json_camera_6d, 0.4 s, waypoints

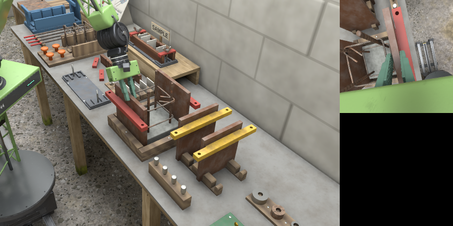R -144 -47 1285, 24 95 22, -80 32 -50, 19. Base. Camera 950, 5 -79 -61
{"arm": {"position": [-0.144, -0.047, 1.285], "rotation": [0.541, 0.052, -0.839, -0.805, 0.322, -0.499], "gripper": 0.019}, "base": [0.000, 0.000, 0.000]}

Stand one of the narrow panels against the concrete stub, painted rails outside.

{"arm": {"position": [-0.130, -0.104, 1.233], "rotation": [0.507, 0.101, -0.856, -0.837, 0.293, -0.462], "gripper": 0.019}, "base": [0.000, 0.000, 0.000]}
